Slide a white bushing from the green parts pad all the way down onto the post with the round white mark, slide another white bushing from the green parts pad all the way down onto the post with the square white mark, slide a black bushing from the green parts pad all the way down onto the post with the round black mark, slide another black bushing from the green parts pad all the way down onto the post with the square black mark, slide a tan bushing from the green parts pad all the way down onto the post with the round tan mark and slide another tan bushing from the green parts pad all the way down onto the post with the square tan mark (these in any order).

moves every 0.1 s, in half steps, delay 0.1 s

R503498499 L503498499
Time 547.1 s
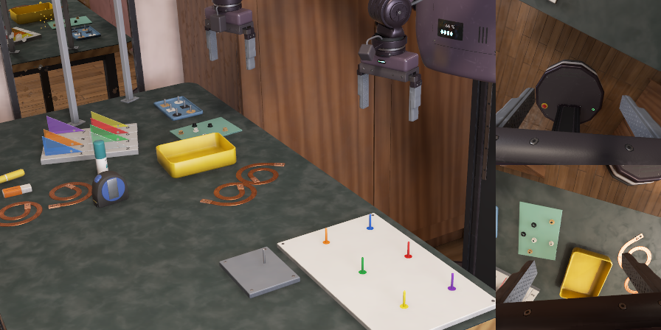C525 R483651711500600500573500432110e531567767 L564660645500600500427500568110e631549631

B502501499
B509502496
L503500499 B517504493
R499500497 B526506489
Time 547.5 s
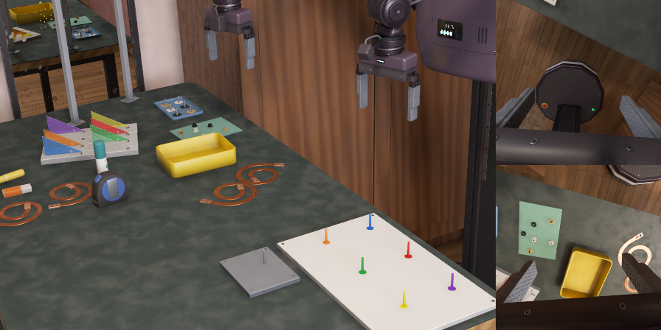C525 R482651711500600500573500431110e531567766 L562660644500600500427500569110e630549630

B533508486
B540509483
B545511481
B549512480
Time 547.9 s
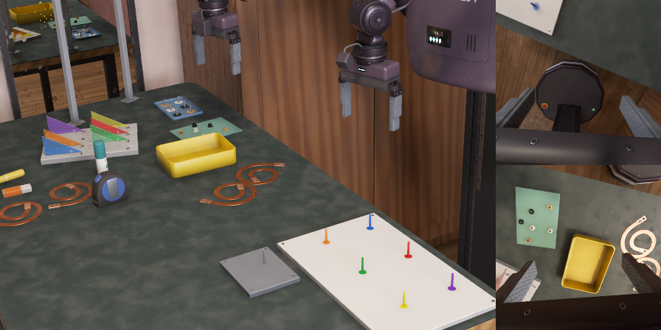C525 R474651703500600500570500428110e526567757 L551660633500600500430500572110e620549618

B551512479
R504498500 B552512478
B552512477
B551511478
